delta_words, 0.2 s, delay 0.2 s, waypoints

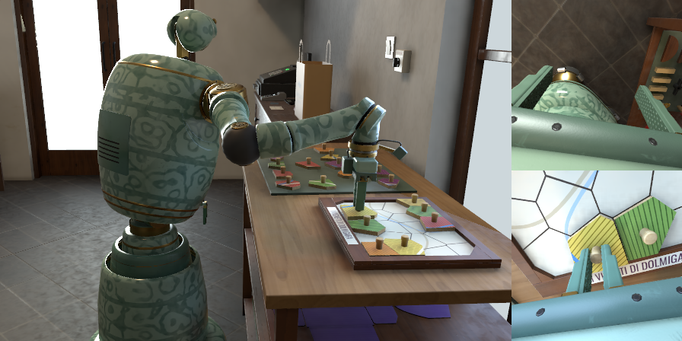R 254 391 1080, 0 100 0, -2 0 -100, 14. L -258 751 1840, 0 100 -1, 100 0 -9, 110. Base. Camera 1243, 0 28 96, 100 -2 0

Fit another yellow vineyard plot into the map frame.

R left 2 down 9 near 2 close 14 L right 0 tipaway 0 B500500501
